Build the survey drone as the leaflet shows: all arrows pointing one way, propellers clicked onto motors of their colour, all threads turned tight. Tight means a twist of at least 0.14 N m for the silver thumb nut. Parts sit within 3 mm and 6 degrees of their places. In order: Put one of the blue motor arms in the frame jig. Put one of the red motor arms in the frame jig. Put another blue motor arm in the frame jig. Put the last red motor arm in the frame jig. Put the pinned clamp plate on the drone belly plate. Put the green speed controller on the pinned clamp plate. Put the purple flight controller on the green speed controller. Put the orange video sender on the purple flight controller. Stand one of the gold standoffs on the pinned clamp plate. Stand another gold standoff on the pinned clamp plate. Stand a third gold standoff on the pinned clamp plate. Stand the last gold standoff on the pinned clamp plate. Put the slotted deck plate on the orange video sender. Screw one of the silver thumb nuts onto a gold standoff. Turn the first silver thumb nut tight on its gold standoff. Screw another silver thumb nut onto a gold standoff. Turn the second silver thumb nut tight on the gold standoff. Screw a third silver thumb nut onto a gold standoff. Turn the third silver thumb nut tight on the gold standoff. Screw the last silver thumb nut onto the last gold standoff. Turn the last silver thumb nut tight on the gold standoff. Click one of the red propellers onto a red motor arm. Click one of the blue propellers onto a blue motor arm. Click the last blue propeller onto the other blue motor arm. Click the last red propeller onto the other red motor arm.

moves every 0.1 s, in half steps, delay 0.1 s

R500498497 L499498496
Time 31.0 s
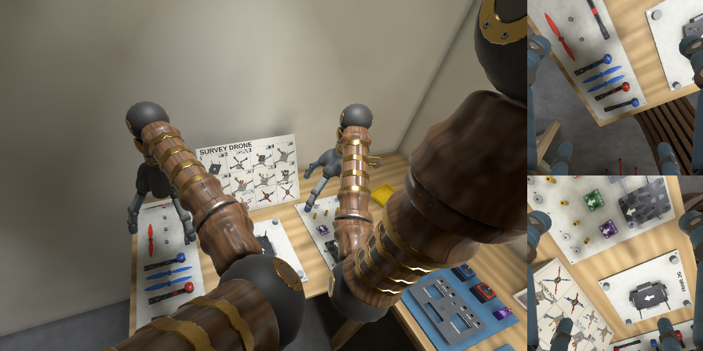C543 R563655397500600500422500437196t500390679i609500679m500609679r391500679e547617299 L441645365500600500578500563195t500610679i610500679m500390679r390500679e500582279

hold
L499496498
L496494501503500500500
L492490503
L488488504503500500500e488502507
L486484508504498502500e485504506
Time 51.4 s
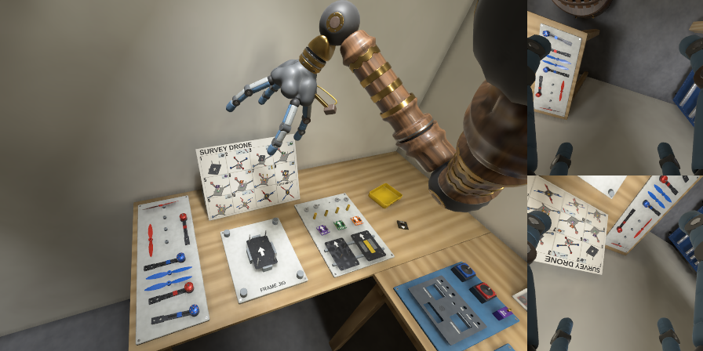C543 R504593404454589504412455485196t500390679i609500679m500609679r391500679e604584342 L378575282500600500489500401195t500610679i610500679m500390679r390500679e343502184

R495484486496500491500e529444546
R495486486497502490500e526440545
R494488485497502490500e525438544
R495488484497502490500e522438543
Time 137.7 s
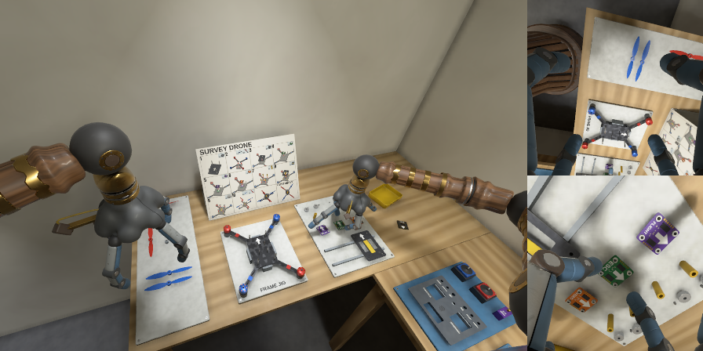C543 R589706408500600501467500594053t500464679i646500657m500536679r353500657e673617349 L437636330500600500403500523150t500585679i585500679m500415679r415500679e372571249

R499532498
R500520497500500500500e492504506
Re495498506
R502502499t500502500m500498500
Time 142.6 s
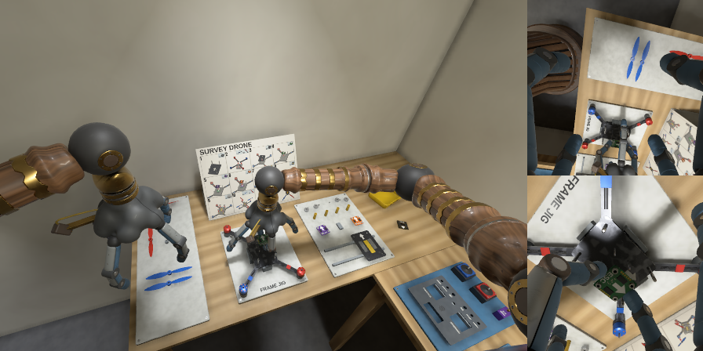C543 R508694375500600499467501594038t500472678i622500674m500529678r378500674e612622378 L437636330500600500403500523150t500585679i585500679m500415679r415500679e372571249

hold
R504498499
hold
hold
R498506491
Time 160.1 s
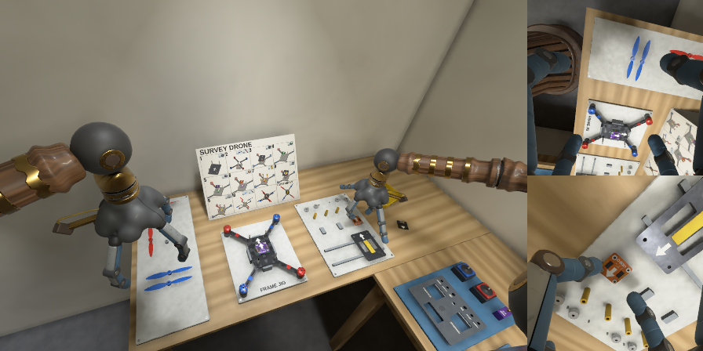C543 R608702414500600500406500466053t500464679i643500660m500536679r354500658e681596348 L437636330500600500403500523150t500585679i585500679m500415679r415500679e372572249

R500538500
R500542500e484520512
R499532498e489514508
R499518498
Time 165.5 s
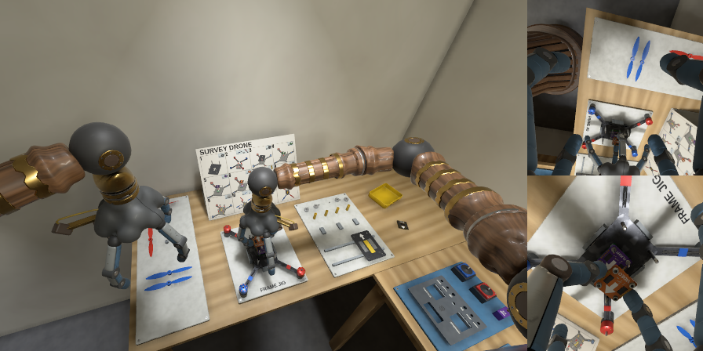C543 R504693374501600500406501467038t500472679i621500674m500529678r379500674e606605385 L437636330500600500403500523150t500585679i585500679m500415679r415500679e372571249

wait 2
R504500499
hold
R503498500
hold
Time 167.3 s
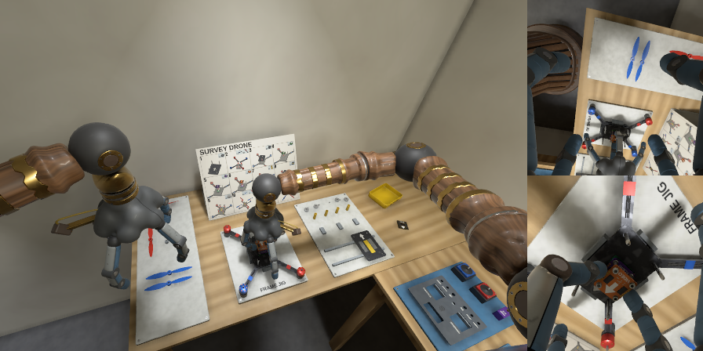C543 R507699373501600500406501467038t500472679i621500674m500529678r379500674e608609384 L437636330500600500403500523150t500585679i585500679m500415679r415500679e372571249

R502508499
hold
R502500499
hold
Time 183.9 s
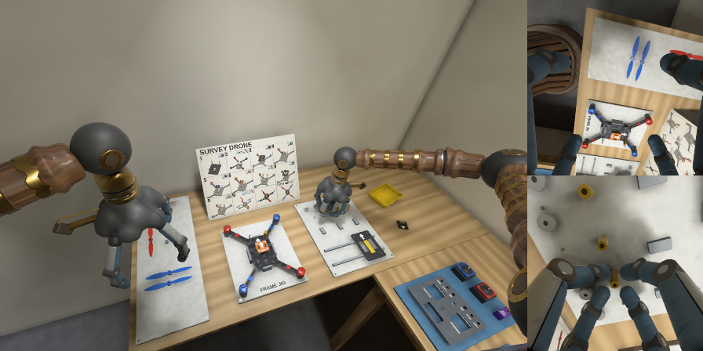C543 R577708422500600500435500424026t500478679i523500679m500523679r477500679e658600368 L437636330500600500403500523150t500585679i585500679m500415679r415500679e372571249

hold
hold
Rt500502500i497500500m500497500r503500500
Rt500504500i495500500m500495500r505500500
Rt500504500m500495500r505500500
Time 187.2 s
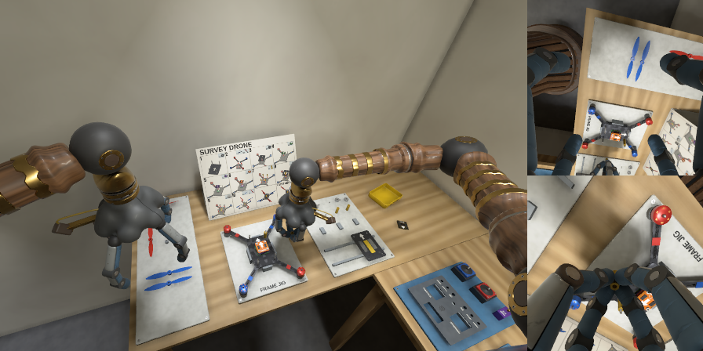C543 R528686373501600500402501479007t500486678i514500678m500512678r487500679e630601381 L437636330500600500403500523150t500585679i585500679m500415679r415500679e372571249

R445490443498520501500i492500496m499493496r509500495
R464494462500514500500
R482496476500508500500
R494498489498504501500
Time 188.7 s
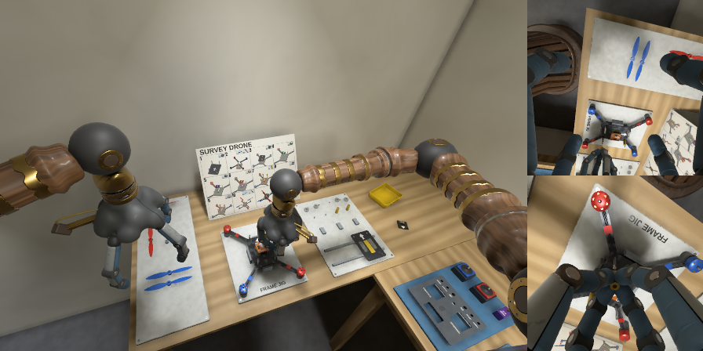C543 R518687364501600499400501491007t500486678i514499678m500512678r487500679e620605383 L437636330500600500403500523150t500585679i585500679m500415679r415500679e372571249

R503520498
R503518498
R502518499
R502524499
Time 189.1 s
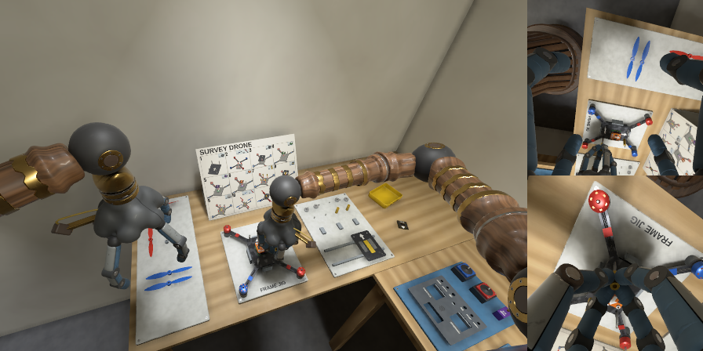C543 R518692364501600500400501491007t500486678i514499678m500512678r487500679e619607382 L437636330500600500403500523150t500585679i585500679m500415679r415500679e372571249

R503532498
R503532498e498512497
R503528498
R503518498
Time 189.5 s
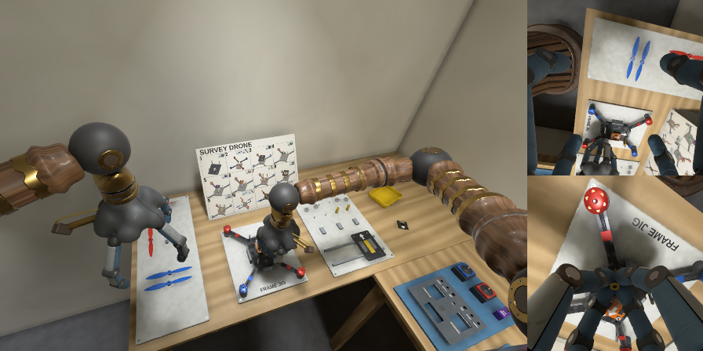C543 R518699364501600500400501491007t500486678i514499678m500512678r487500679e619610381 L437636330500600500403500523150t500585679i585500679m500415679r415500679e372571249

R502510499
R503504500
hold
hold
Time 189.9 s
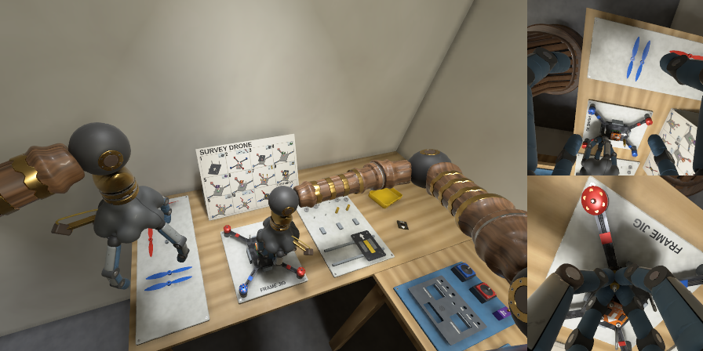C543 R518700364501600500400501491007t500486678i514499678m500512678r487500679e619611381 L437636330500600500403500523150t500585679i585500679m500415679r415500679e372571249

hold
Rt500503498i496500498m500496498r505500497
Rt500499500i499500500m500499500r501500500
Ri501500500m500501500r499500500
Rt500498500i502500500m500502500r498500500
Rt500498499i502500499m500502499r498500499
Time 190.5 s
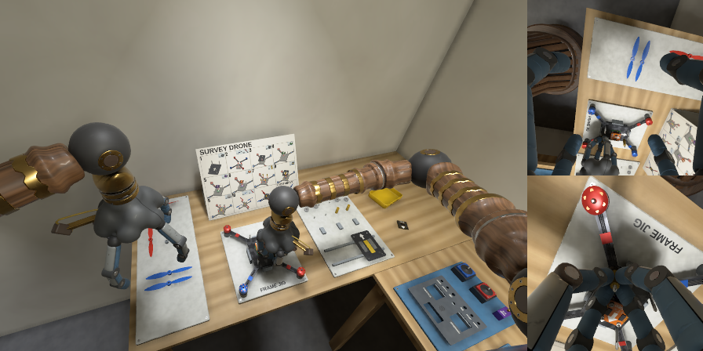C543 R518700364501600500400501491010t500484678i515499679m500514679r486500679e619611381 L437636330500600500403500523150t500585679i585500679m500415679r415500679e372571249

Rt500497500i503500500m500503500r497500500
Rt500495500i506500500m500507500r493500500
Rt500496501
hold
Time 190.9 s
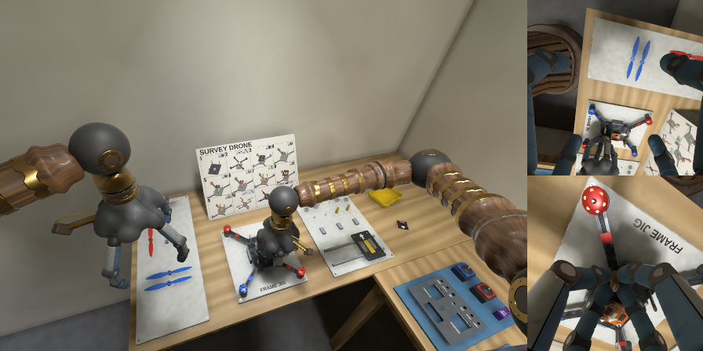C543 R518700364501600500400501491020t500479678i520499678m500519678r481500678e619611381 L437636330500600500403500523150t500585679i585500679m500415679r415500679e372571249

hold
R504492499t500498500i502501500m500502500r498500500
R507476502
R520462513500502500500t500499500
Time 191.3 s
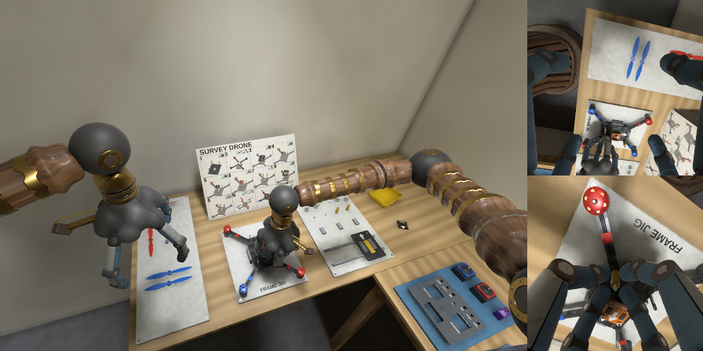C543 R519698364501600501400501491025t500477678i522500678m500522678r478500679e620610381 L437636330500600500403500523150t500585679i585500679m500415679r415500679e372571249

R540454530500504500500
R561460549500506500500e564466492
R578472564498508501500e578466484
R585486571498510501500
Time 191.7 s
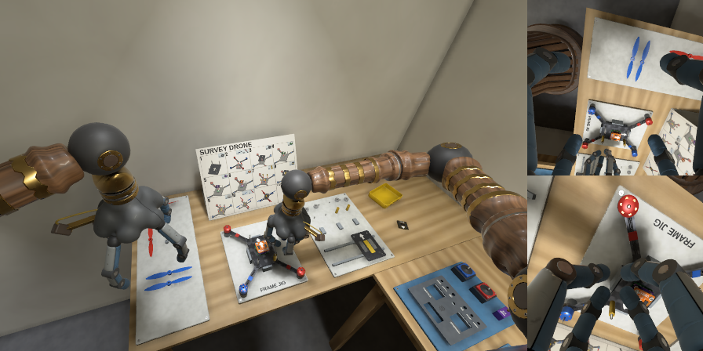C543 R531690375500600500400501496025t500477678i523500679m500522678r477500679e634603379 L437636330500600500403500523150t500585679i585500679m500415679r415500679e372571249

R588494574500510500500
R588500574500510500500
R588506574500510500500e563486471
R588510574502510499500e552486473
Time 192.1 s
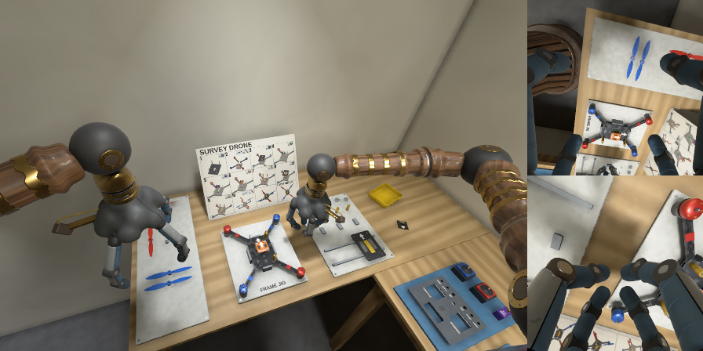C543 R550690391500600499400500503025t500477678i523500679m500522678r477500679e651600372 L437636330500600500403500523150t500585679i585500679m500415679r415500679e372571249

R586510575502510499500e550490473
R587512573500510500500e542496473
R587514573500508500500e536500475
R584516572502508499500e529504478
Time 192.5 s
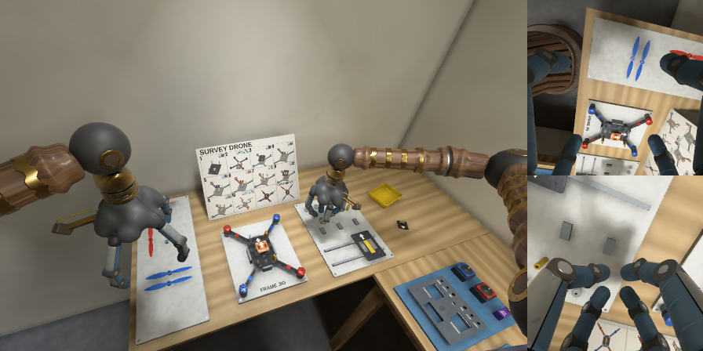C543 R569693408500600499401500510025t500477678i523500679m500522678r477500679e662599366 L437636330500600500403500523150t500585679i585500679m500415679r415500679e372571249

R583516571502510499500e524502482
R575514564503510500500e518500487
R564514552503506500500
R549510539502504499500
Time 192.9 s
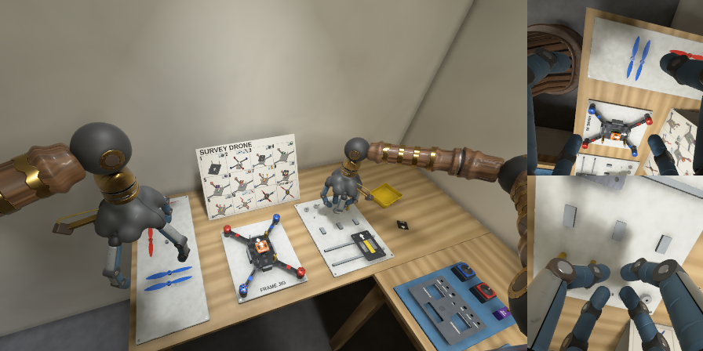C543 R586697423500600500401500517025t500477678i523500679m500522678r477500679e667599362 L437636330500600500403500523150t500585679i585500679m500415679r415500679e372571249

R528506524502504499500
R514502512
hold
hold
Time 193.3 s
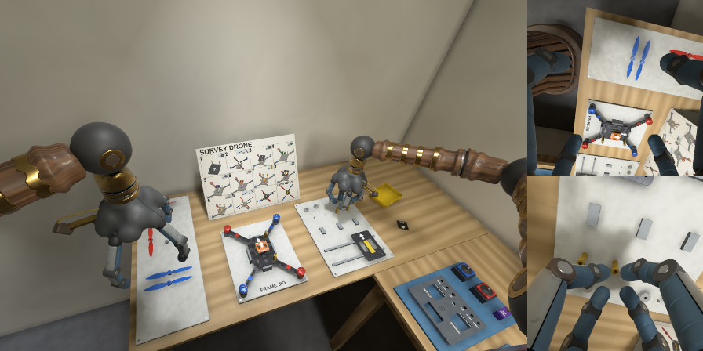C543 R590698427500600500402500518025t500477678i523500679m500522678r477500679e667600361 L437636330500600500403500523150t500585679i585500679m500415679r415500679e372571249

hold
hold
hold
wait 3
R499512498
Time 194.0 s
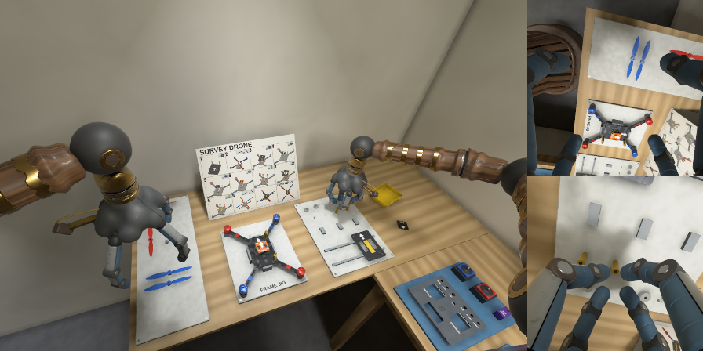C543 R590698427500600500402500518025t500477678i523500679m500522678r477500679e667600361 L437636330500600500403500523150t500585679i585500679m500415679r415500679e372571249

R499526498
R499536498
R499540498
R500532497e488518504
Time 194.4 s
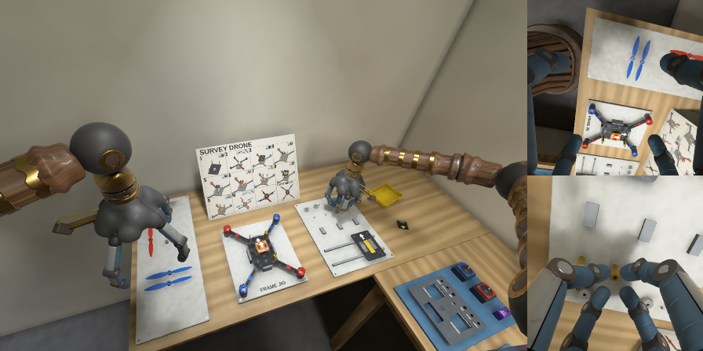C543 R590705427500600500402500518025t500477678i523500679m500522678r477500679e665605361 L437636330500600500403500523150t500585679i585500679m500415679r415500679e372571249

R500518497e491508504
R500506497e494502505
hold
hold
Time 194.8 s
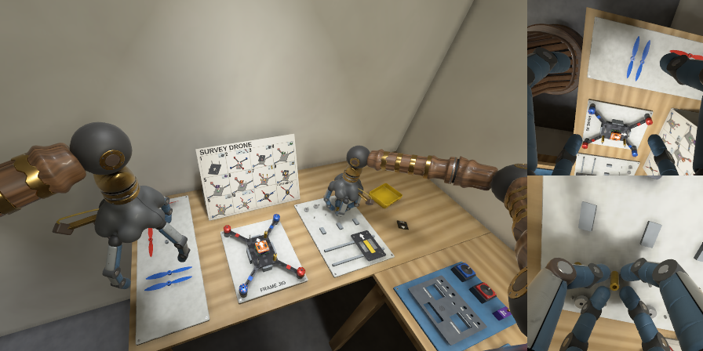C543 R590708427500600500402500518025t500477678i523500679m500522678r477500679e665605361 L437636330500600500403500523150t500585679i585500679m500415679r415500679e372571249

Rt500502500i498500500m500498500r502500500
Rt500504500i496500500m500496500r504500500
Rt500504500r504500500
Rt500504500i495500500m500496500r505500500
Rt500504500i495500500m500496500r505500500
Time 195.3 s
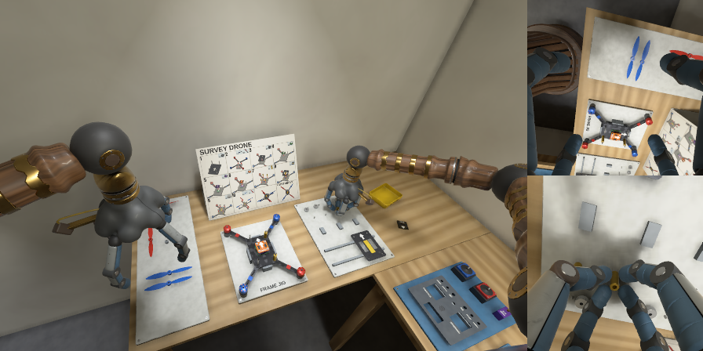C543 R590708427500600500402500518018t500482679i519500679m500519678r481500679e665605361 L437636330500600500403500523150t500585679i585500679m500415679r415500679e372571249

Rt500504500i495500500m500496500r505500500
Rt500504500i495500500m500496500r505500500
Rt500504500i495500500m500495500r505500500
Rt500504500i495500500m500495500r506500500
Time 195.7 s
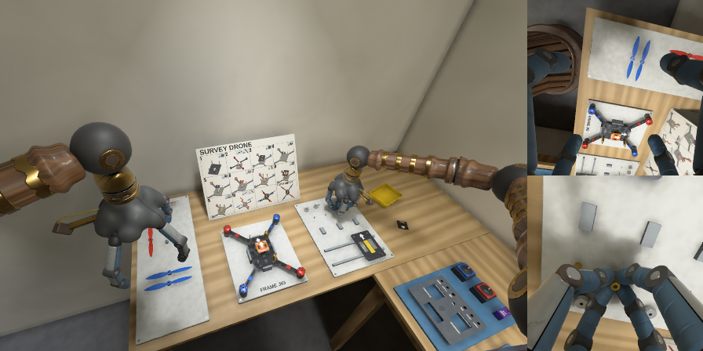C543 R590708427500600500402500518009t500486679i514500679m500515679r486500680e665605361 L437636330500600500403500523150t500585679i585500679m500415679r415500679e372571249

Rt500501499i497500498m500498499r503500498
Rt500504497i493500495m500494496r507500495
Rt500506496i490500493m500491494r510500493
Ri491500495
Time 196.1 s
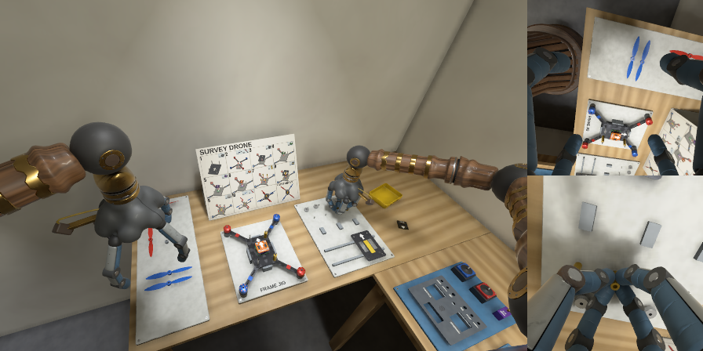C543 R590708427500600500402500518007t500487678i513500679m500513679r487499679e665605361 L437636330500600500403500523150t500585679i585500679m500415679r415500679e372571249

hold
Rm500493496r509501495
hold
hold
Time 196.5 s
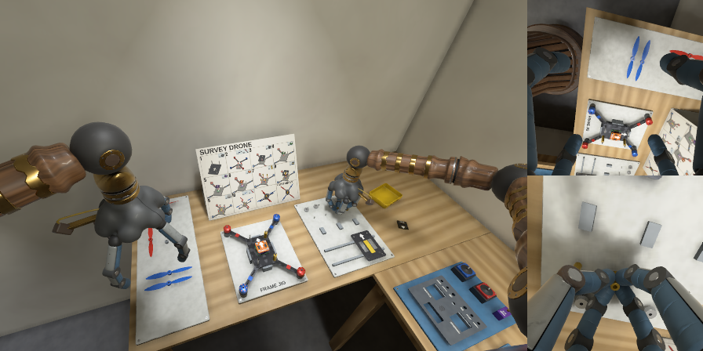C543 R590708427500600500402500518007t500487678i513500679m500513678r487499679e665605361 L437636330500600500403500523150t500585679i585500679m500415679r415500679e372571249

R500482500
R496466498500502500500
R479456488500510500500
R458454477500520500500
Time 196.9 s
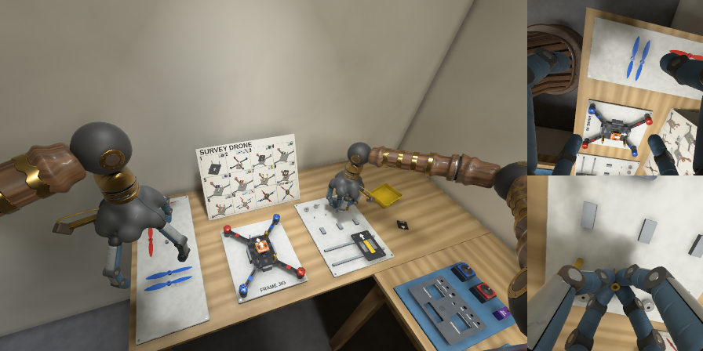C543 R588702426500600500402500522007t500487678i513500679m500513678r487500679e666603362 L437636330500600500403500523150t500585679i585500679m500415679r415500679e372571249

R431458464500532500500e474492522
R409462455498542501500e462498529
R401470451498548501500e450510533
R397476449500550500500e445514533
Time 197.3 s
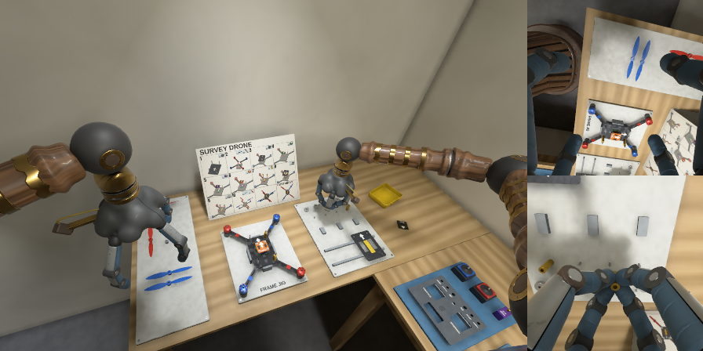C543 R570694417500600500413500550007t500487678i513500679m500513678r487500679e659602367 L437636330500600500403500523150t500585679i585500679m500415679r415500679e372571249

R396478448498550501500e438518534
R396480448498550501500e432522533
R397482449498550501500e427522532
R396484448498550501500e421522531
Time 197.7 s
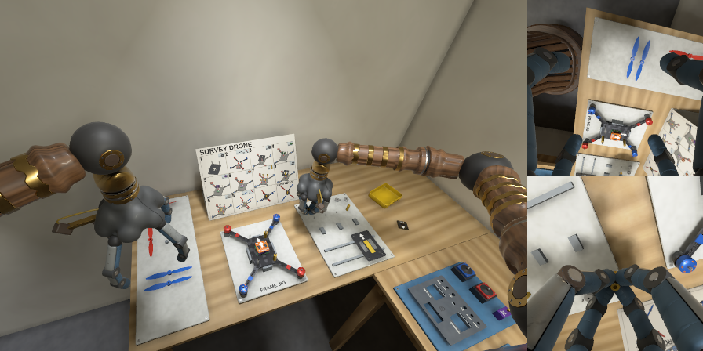C543 R546690406500600499438500579007t500487678i513501679m500513678r487500679e645606374 L437636330500600500403500523150t500585679i585500679m500415679r415500679e372571249

R396486448501550502500e419522528
R396486448501550502500e416524525
R396486448498550501500e410524523
R399488448498550501500e407522519
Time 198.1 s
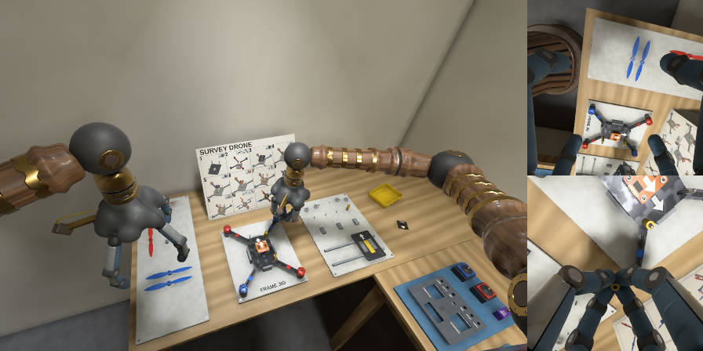C543 R523687395500600499473500596007t500487678i513501679m500513678r487500679e626611380 L437636330500600500403500523150t500585679i585500679m500415679r415500679e372571249

R401490451500548503500e408522514
R407492452500546503500e412520509
R422490459500538503500i491498495m501492495
R440492467500530500500
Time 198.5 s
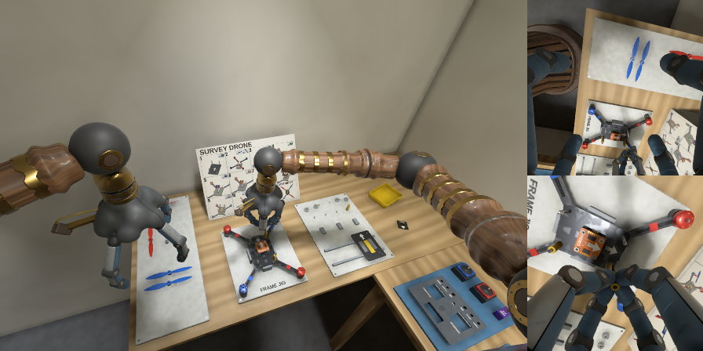C543 R502685385499600499507501600007t500487678i513500679m500513678r487500679e607614382 L437636330500600500403500523150t500585679i585500679m500415679r415500679e372571249

R462496479500522500500
R478498487500512503500
R492498493
hold
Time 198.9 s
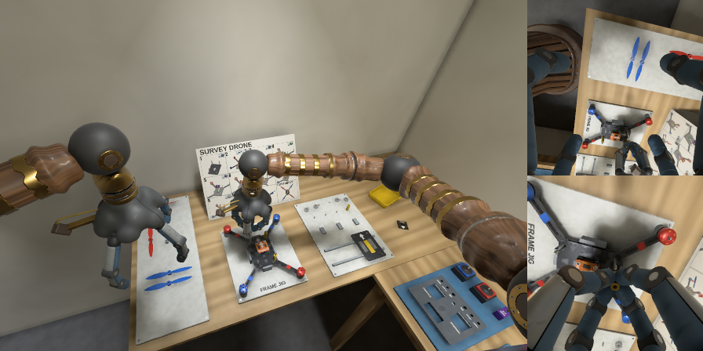C543 R495685382499600499518501598007t500487678i513500679m500513678r487500679e601616382 L437636330500600500403500523150t500585679i585500679m500415679r415500679e372571249

hold
hold
R502498499
Ri492500495m500493496r509500495
R503498500
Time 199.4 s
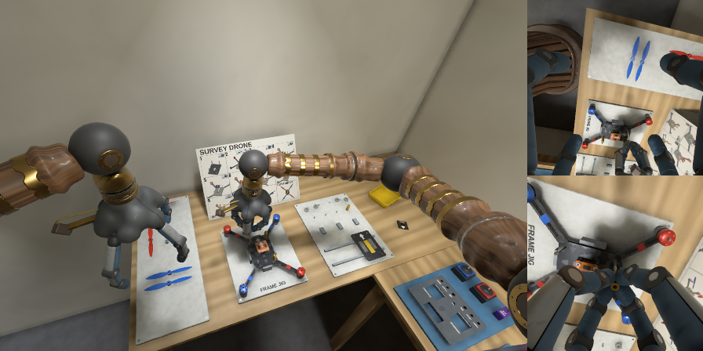C543 R495685381498600499517501599007t500487678i513500679m500513678r487500679e601616382 L437636330500600500403500523150t500585679i585500679m500415679r415500679e372571249

R506498501
hold
hold
R502498499
